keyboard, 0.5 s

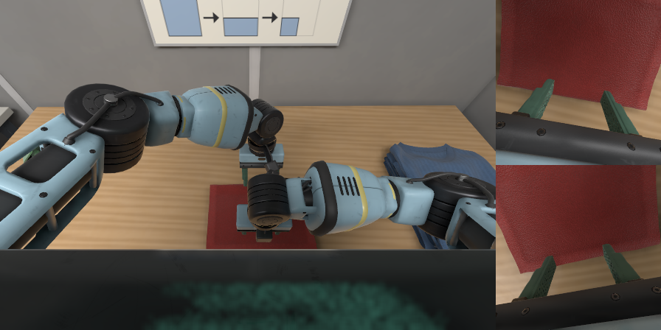R 32 552 229, -1 99 16, 100 1 0, 71. L 35 556 375, 0 99 -16, -100 0 0, 71. Base. Head 0 52. Camera 1434, 0 79 62, 100 0 0

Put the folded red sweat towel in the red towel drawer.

R> d5 f35 w4 q1 L> d1 f34 s2 q1
